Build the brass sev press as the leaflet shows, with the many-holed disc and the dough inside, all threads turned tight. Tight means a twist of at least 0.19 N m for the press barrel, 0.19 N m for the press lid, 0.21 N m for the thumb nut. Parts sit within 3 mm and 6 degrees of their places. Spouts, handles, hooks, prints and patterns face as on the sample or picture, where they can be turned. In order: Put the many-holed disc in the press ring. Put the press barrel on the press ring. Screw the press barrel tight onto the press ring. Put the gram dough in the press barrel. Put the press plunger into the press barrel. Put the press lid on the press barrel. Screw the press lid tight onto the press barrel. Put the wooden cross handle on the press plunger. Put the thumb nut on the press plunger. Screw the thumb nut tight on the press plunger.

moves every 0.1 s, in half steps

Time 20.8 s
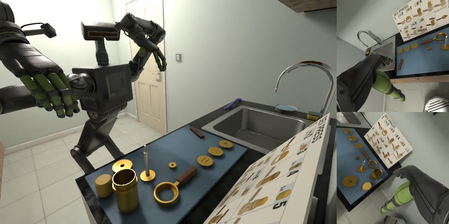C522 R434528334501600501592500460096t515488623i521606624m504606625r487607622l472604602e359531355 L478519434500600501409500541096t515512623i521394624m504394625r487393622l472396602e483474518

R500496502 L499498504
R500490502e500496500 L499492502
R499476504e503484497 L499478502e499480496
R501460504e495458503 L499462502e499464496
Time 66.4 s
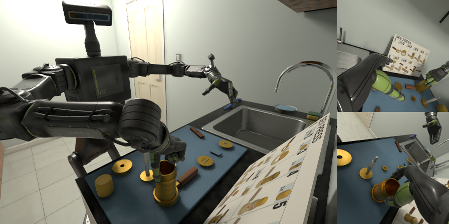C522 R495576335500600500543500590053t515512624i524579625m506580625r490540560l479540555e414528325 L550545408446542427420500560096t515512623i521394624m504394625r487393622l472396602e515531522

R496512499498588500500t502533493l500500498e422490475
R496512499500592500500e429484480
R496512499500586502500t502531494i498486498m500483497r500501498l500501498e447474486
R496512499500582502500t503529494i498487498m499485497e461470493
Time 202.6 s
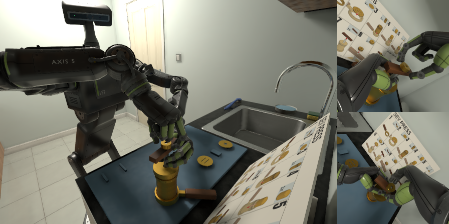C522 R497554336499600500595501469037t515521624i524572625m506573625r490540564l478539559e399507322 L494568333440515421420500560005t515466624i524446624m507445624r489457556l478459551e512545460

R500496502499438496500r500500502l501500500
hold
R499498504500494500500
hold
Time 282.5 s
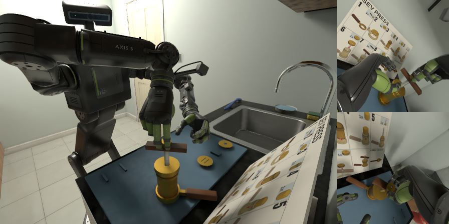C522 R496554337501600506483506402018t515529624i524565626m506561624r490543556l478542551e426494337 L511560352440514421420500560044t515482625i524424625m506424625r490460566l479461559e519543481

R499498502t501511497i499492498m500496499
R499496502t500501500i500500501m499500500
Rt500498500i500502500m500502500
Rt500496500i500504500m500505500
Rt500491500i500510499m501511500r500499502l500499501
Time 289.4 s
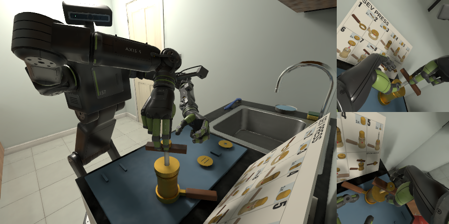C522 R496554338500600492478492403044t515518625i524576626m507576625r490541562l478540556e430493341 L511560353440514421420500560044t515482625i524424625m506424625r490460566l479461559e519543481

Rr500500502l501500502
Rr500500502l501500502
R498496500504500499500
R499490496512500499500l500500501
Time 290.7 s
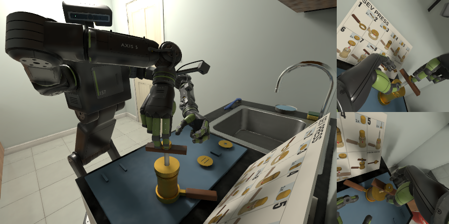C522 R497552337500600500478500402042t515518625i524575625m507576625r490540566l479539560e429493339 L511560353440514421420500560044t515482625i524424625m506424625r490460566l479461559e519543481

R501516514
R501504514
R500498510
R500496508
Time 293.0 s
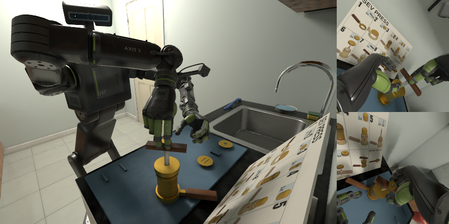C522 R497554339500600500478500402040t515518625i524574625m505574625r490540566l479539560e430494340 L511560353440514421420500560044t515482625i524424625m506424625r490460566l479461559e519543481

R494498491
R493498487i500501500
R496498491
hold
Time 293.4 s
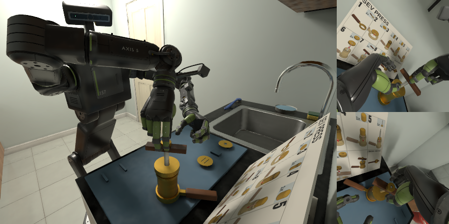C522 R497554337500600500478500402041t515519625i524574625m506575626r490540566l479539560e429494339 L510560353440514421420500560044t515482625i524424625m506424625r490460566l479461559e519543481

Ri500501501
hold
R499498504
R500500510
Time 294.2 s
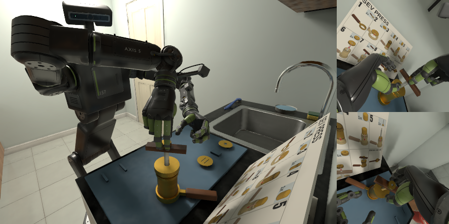C522 R497555340500600500478500402042t515519625i524576626m507576626r490540566l479539560e430494340 L511560353440514421420500560044t515482625i524424625m506424625r490460566l479461559e519543481

R499496506
hold
R499496504m500499499
Ri500499499
Ri500498499
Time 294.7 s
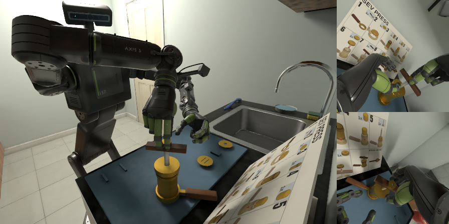C522 R497554340500600500478500402043t515519625i524576625m507576625r490540566l479539560e430494340 L510560352440514421420500560044t515482625i524424625m506424625r490460566l479461559e519543480

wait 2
R499496502
Rm499499500
R498496500
R498496500
R498496500i499498500m500498500
R498496500
hold
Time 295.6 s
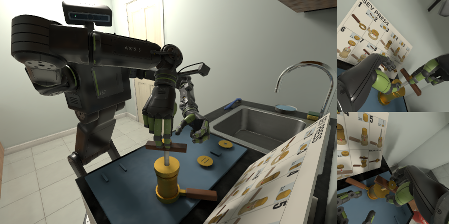C522 R497554340500600500478500402041t515519625i523575625m506575625r490540566l479539560e430494340 L511560353440514421420500560044t515482625i524424625m506424625r490460566l479461559e519543481

R498496500
R496496499m501500500
R495496497i500499501
R496498493e498496500
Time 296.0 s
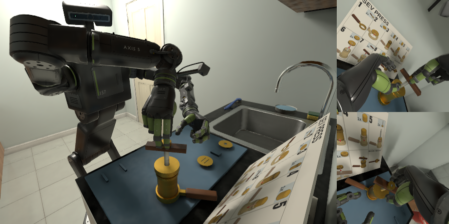C522 R497553339500600500478500402041t515519625i523574626m507574625r490540566l479539560e430494340 L511560353440514421420500560044t515482625i524424625m506424625r490460566l479461559e519543481

R495498487i501500500m500501500
hold
Ri500501500
Ri500501500
hold
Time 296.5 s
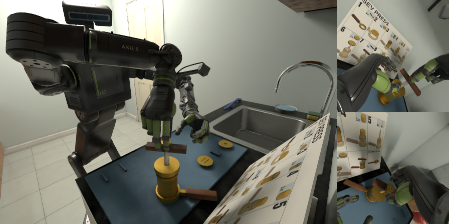C522 R497553337500600500478500402042t515519625i524575626m507575625r490540566l479539560e429493339 L511560353440514421420500560044t515482625i524424625m506424625r490460566l479461559e519543481

R498496500 L501496506
R498484500 L514490525
R497466503 L529486545
R484454512 L538482557
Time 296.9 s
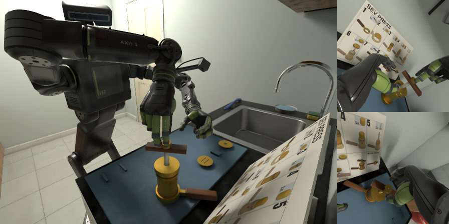C522 R496549337500600500478500402042t515519625i524575625m507575625r490540566l479539560e428492340 L515558358440514421420500560044t515482625i524424625m506424625r490460566l479461559e519544486

R474448519e481464507 L536482557
R468444520e476452512 L527486543
R465444518e474456512 L517490527
R465446516e473456515 L507494513
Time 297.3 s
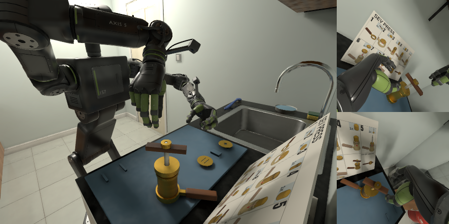C522 R491539341500600499478499402042t515519625i524575625m507575625r490540566l479539560e423483341 L521556366440514421420500560044t515482625i524424625m506424625r490460566l479461559e518547494

R467450516e475458516
R475456514502500500500e480468511
R480470511e486478509
R489482507e494486510
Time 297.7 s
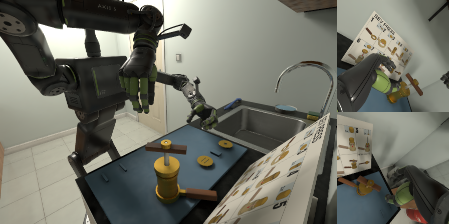C522 R485530344500600500478500402042t515519625i524575625m507575625r490540566l479539560e417475343 L521556367440513421420500560044t515482625i524424625m506424625r490460566l479461559e518548495

hold
hold
hold
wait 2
L496498501
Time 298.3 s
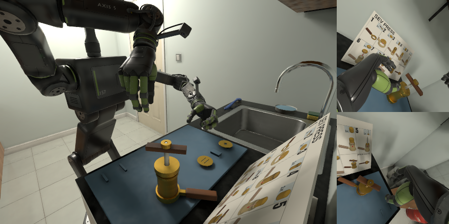C522 R485530344500600500478500402042t515519625i524575625m507575625r490540566l479539560e417475344 L521556367440513421420500560044t515482625i524424625m506424625r490460566l479461559e518548495

L496498499
hold
hold
hold
R502506500500486500500t500503500i500498500m500498500
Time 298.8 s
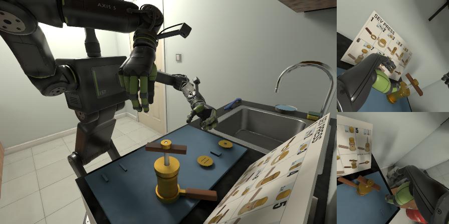C522 R485530344500600500478500402042t515519625i524575625m507575625r490540566l479539560e417475344 L521556366440513421420500560044t515482625i524424625m506424625r490460566l479461559e518548495

R507514496500472500500t500510498i500495499m500496499r500501498l500500498
R509516494500468500500t500505500i500498500m500498500r500501500l500501500
R509516494500468500500t500499500l500500501
R509516494500468498500r500500501l500500501
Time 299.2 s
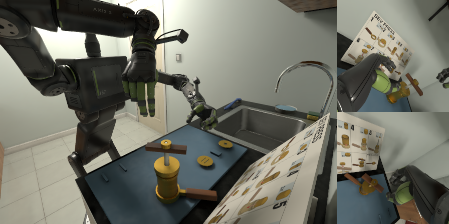C522 R487533343500600500497500400032t515525624i524572625m506573625r490541565l479539559e414477341 L521556366440513421420500560044t515482625i524424625m506424625r490460566l479461559e518548495

R511518493500466498500i500501500
R511516495500466500500
R509516496500468500500
R509516496500468498500e487512487
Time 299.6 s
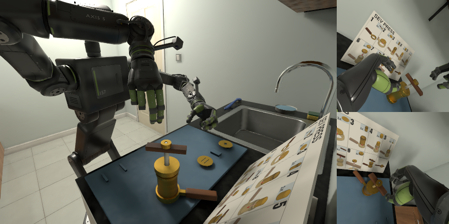C522 R490537341499600500525500403038t515521624i524573625m507573625r490540566l478539560e411480337 L521556366440513421420500560044t515482625i524424625m506424625r490460566l479461559e518548495

R509516494500468498500e486512485
R509516494500468500500e488516484
R509516494500468500500e488520482
R511516493500468498500e488520484 L496498501
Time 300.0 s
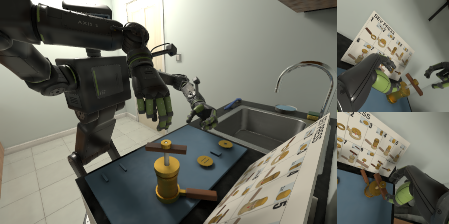C522 R492541340499600500547500412038t515521624i524573625m507573625r490540566l478539560e408483333 L521556366440513421420500560044t515482625i524424625m506424625r490460566l479461559e518548495

R511516495500466498500
R509518496500466500500
R509516496500470500500
R507512496500482498500
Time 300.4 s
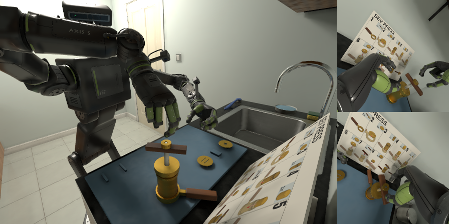C522 R495545338499600500567500426038t515521624i524573625m507573625r490540566l478539560e405488330 L521556366440513421420500560044t515482625i524424625m506424625r490460566l479461559e518548495

R505512497
R502520500
R500530502
R499528502
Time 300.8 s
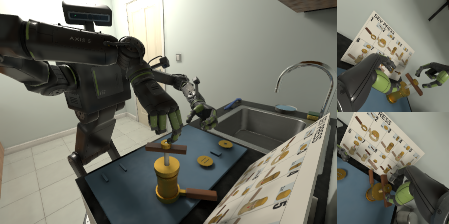C522 R496549338500600500569500428038t515521624i524573625m507573625r490540566l478539560e406490329 L521556366440513421420500560044t515482625i524424625m506424625r490460566l479461559e518548495

R498520500500500500500
R498510500
hold
hold
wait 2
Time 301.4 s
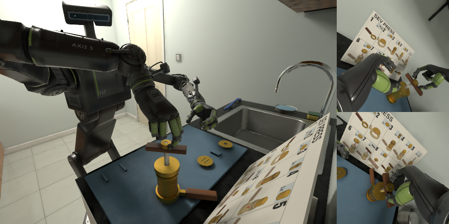C522 R496553338500600500569500428038t515521624i524573625m507573625r490540566l478539560e406492328 L521556366440513421420500560044t515482625i524424625m506424625r490460566l479461559e518548495

R500506500t500512500i500488500m500488500
R500516498t500504500i500498500m500498500
R500514500t501513497i499494499m500494498r500500498l501500498
Rt500500499i500497500m500497500r500499500l501500500
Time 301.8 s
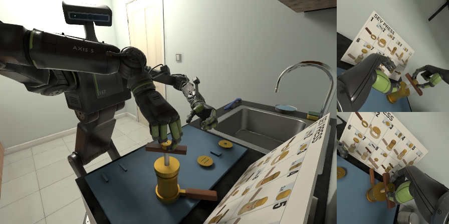C522 R497555337500600500569500428025t515527624i524568625m507568625r490540566l478539559e407493328 L521556366440513421420500560044t515482625i524424625m506424625r490460566l479461559e518548495

Rt501510498i499492499m499492499r500500499l501500499
Rt502520494i499488497m499489497r500500497l500501498
Rt503529490i498487496m499487495l500500497
hold
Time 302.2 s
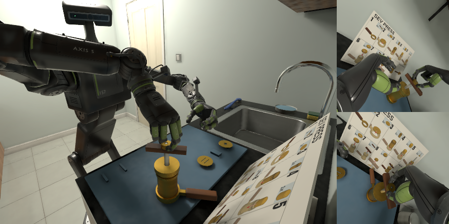C522 R497555337500600500569500428020t516529624i524564625m506564625r490540563l479540557e407493328 L521556366440513421420500560044t515482625i524424625m506424625r490460566l479461559e518548495

Ri498488496m500488495r500500497l501501498
Rl501501498
Rt502526490m500487494r500500497l501501498
Rr500501497l500500498
R497498503e503494503
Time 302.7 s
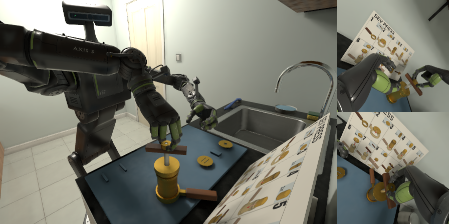C522 R497555337500600500569500428019t516530624i524564625m506564625r490541559l479540553e407493328 L521556366440513421420500560044t515482625i524424625m506424625r490460566l479461559e518548495

R497486503r500501498l500500498
R499476502
R498476500r500501498l500501498
hold
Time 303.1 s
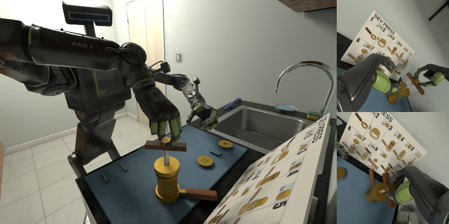C522 R496553337500600500569500428019t515530624i524564625m506565625r490542557l478541551e406491329 L521556366440513421420500560044t515482625i524424625m506424625r490460566l479461559e518548495

R499490502
Rr499501499
hold
hold
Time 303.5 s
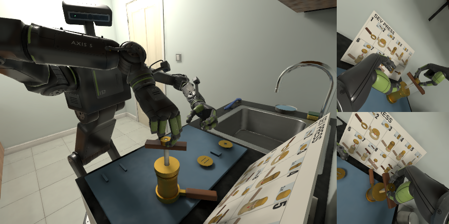C522 R497552337500600500569500428019t515530624i524564625m506565625r490542556l478541551e406491329 L521556366440514421420500560044t515482625i524424625m506424625r490460566l479461559e518548495

R496496507494502493500
R494498512489504490500
R494498508490502492500
hold
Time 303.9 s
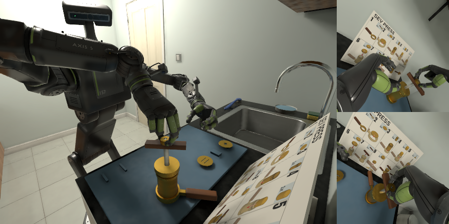C522 R496552338505600495568493427019t515530624i524564625m506565625r490542556l478541551e406491329 L521556366440513421420500560044t515482625i524424625m506424625r490460566l479461559e518548495

R498500500
R499504502
R499504502
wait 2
Rt501513496i499494498m500493497
